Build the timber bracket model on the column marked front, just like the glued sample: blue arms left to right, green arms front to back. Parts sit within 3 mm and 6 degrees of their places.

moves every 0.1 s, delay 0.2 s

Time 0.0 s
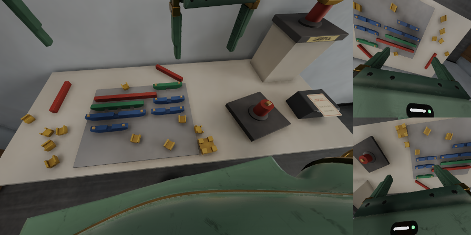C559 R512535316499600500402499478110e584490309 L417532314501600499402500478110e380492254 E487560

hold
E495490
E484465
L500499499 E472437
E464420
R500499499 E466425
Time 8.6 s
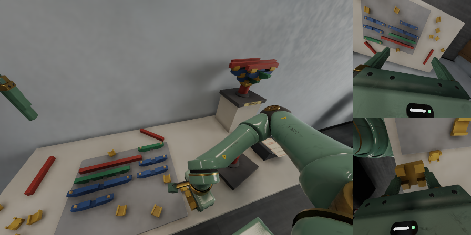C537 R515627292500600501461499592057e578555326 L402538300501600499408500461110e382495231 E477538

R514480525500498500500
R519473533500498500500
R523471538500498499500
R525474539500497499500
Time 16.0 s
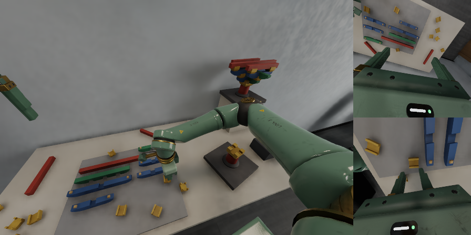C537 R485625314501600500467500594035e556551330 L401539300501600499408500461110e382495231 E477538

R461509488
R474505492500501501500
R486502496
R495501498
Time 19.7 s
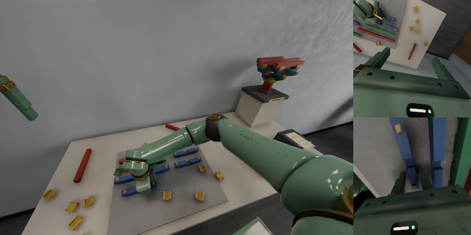C537 R464639307500600500472500596035e532562324 L401539300501600499408500461110e382495231 E477538

hold
hold
hold
R500496499
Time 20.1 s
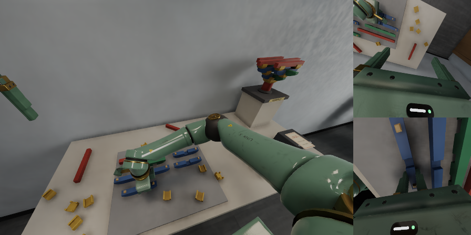C537 R464639307500600500472500596019e532562324 L401539300501600499408500461110e382495231 E477538

R500491499
R500483500
R500474500
R500473499
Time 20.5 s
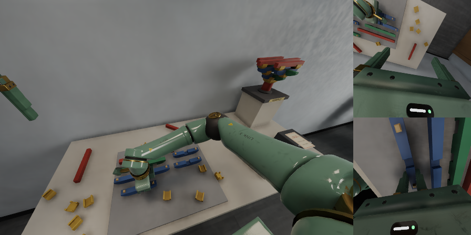C537 R464636307500600500472500596019e532561324 L401539300501600499408500461110e382495231 E477538

R500480499
R501488500
hold
hold
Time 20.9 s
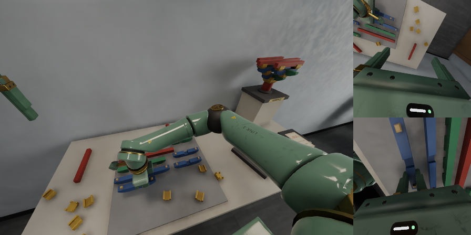C537 R463626307500600500472500596019e532555326 L401539300501600499408500461110e382495231 E477538

R500500499
hold
hold
hold
R500500499
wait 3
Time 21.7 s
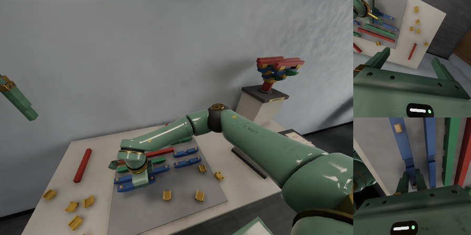C537 R463626307500600500472500596019e532554326 L401539300501600499408500461110e382495231 E477538

R506495504500503500500
R514490509500506500500
R524484514500511500500
R532479519500516500500
R536477521500518500500
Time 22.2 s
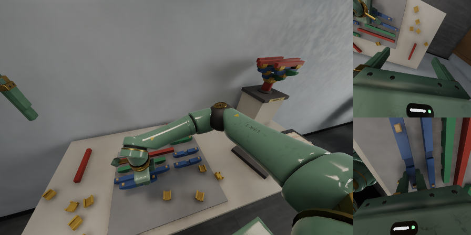C537 R466624309500600500477500597019e536553328 L402539300501600499408501461110e382495231 E477538

R538478522500518500500
R538480523500518500500
R539482523499518499500
R540485524499518499500
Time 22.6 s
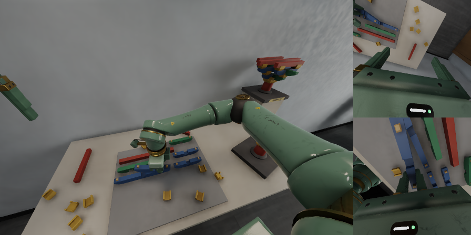C537 R481615318499600500502500600019e553548331 L401539300501600499408501461110e382495231 E477538

R540487524500519500500
R541490525500519500500
R541492525500518499500
R541495525500518499500
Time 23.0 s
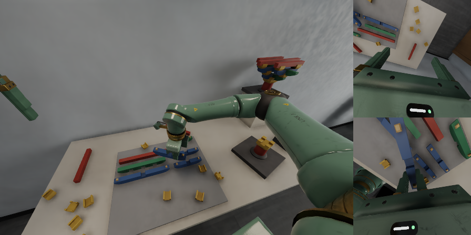C537 R499608329499600500530500595019e572544329 L401539300501600499408501461110e382495231 E477538

R541497525500518500500
R541498525500518500500
R542499526501518499500
R541500525501518499500
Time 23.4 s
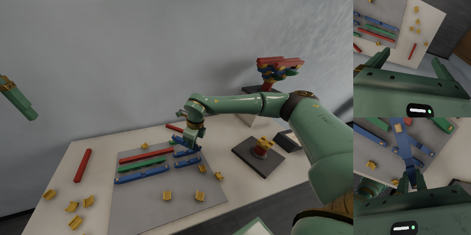C537 R517606341499600499555501583019e588542323 L401539300501600499408501461110e382495231 E477538

R541500525500519500500
R541499525500519500500
R541499526500518500500
R541500525501517499500
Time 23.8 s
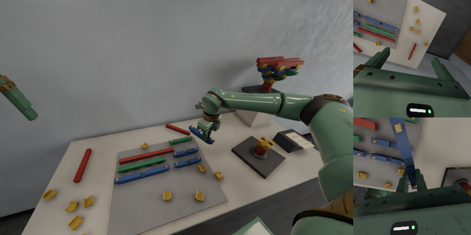C537 R535606352500600499576501564019e599542317 L401539300501600499408501461110e382495231 E477538

R541500525501518499500
R539499524500517500500
R535499522500515500500
R526499516501511499500
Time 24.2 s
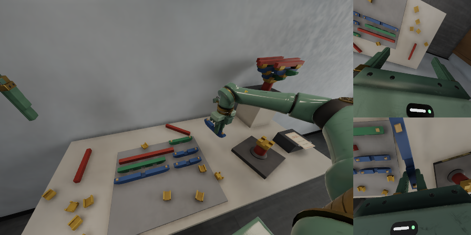C537 R554606364500600500591500541019e605541312 L401539300501600499408501461110e382495231 E477538

R516499510501506499500
R507499504
hold
hold
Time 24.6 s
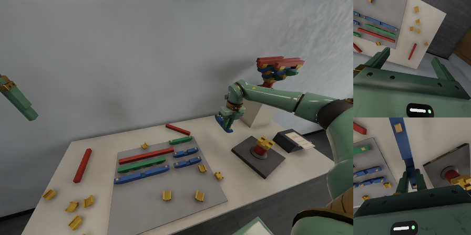C537 R566606372500600500597500525019e606541311 L401539300501600499408500461110e382495231 E477538

hold
hold
R504499499500497500500
R509498497500494500500
R514497496500489501500
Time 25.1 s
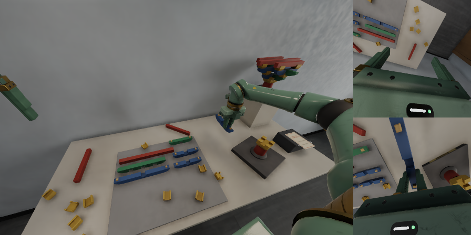C537 R566606372500600500597500525019e606541311 L401539300501600499408500461110e382495231 E477538

R518497495500484501500
R518497495500482500500
R518496495500482500500
R518496495500483500500
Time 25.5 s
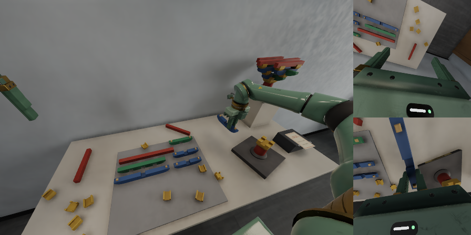C537 R572605371500600500592500540019e609541308 L401539300501600499408500461110e382495231 E477538

R518497495500483500500
R518497495500482500500
R517497495500482500500
R517497495500482499500
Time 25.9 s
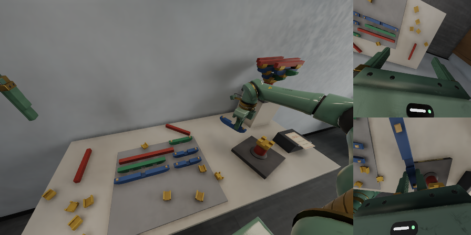C537 R580604369500600500577500564019e613540304 L401539300501600499408500461110e382495231 E477538

R517497495500482499500
R518498495500482500500
R518498495500482500500
R518497495500482500500
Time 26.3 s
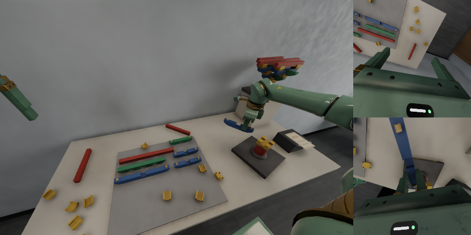C537 R587603367501600500556499583019e617539300 L401539300501600499408500461110e382495231 E477538

R517497495500483500500
R517498495500483500500
R516499495500483500500
R516500495500483500500
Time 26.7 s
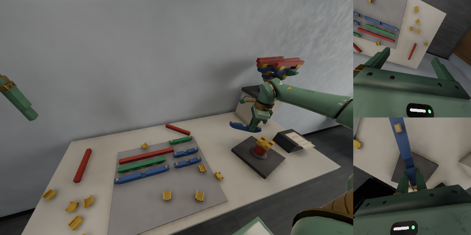C537 R595602365500600500532499595019e619539296 L401539300501600499408500461110e382495231 E477538

R517501496500483500500
R518502495500482500500
R517502495500482500500
R517502495500482500500
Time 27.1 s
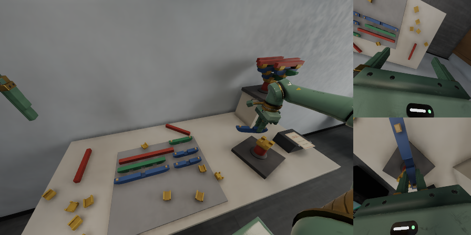C537 R603602363500600501506499600019e622538292 L401539300501600499408500461110e382495231 E477538

R517503495500482500500
R518503495500482500500
R518503495500483500500
R517503496500484500500
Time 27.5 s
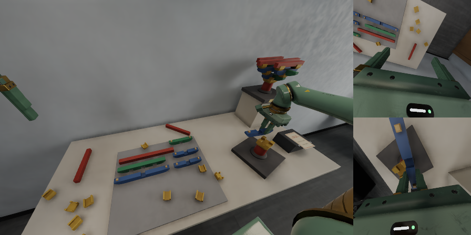C537 R610603361500600501478499597019e623538289 L401539300501600499408500461110e382495231 E477538

R516503496500485500500
R513502496500489500500
R509501497500493500500
hold
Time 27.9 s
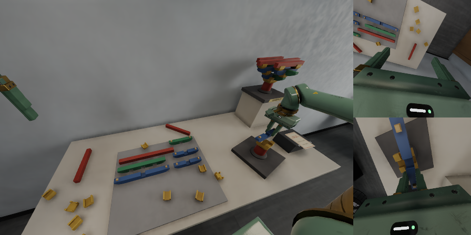C537 R618605359500600501454499589019e625538287 L401539300501600499408500461110e382495231 E477538

R501500499500499500500
hold
hold
hold
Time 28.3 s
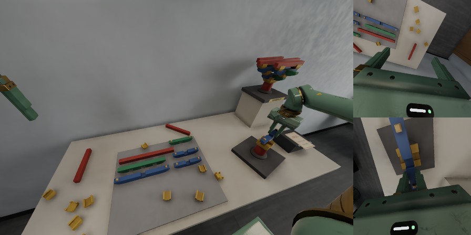C537 R621605358500600501448499585019e625538286 L401539300501600499408500461110e382495231 E477538

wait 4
R500502500
R500504500
R500506500
R500506500
R500506499
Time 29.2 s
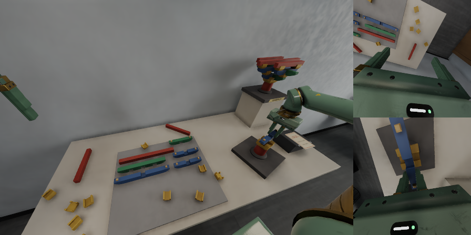C537 R621607358500600501448499585019e625538286 L401539300501600499408500461110e382495231 E477538

R500505499
R501504500
R501505500
R500506499
